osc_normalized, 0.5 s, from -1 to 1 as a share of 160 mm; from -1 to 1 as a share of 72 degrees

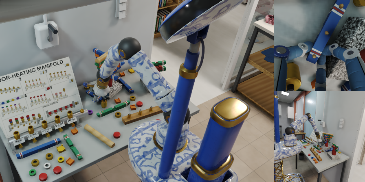R 592 29 760, 34 -15 -93, 26 -93 25, 11, tips 0 -21 146, 7 7 142, -5 7 143. Base. Camera -528 791 1964, 56 -52 -64, -62 -78 9

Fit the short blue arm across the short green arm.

[0.000, -0.002, 0.100, 0.000, 0.000, 0.000, 1.00, 0.000, -0.028, 0.017, 0.059, 0.016, 0.038, -0.063, 0.004, 0.037, 0.000, 0.000, 0.000]
